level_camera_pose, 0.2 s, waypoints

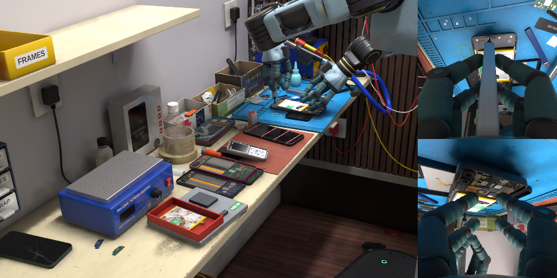R 273 601 1542, -71 70 6, -7 1 -100, 20, tips 19 -18 131, 19 18 131, -19 18 131, -19 -18 131. L 189 565 1589, 14 98 -13, 61 2 79, 7, tips 19 13 131, 19 -10 131, -19 -4 129, -19 6 130. Base. Camera 645, -2 42 91, 100 5 0
R568650636429570506493501400020t500500500i500500500m500500500r500500500 L547641647514598487561502579007t500500500i500500500m500500500r500500500 B500500500

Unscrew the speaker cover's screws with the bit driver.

R568653636429571505493500400025t503495502i500502501 L548642650520598498500502600000t499485493i500525485m500519488r500479488
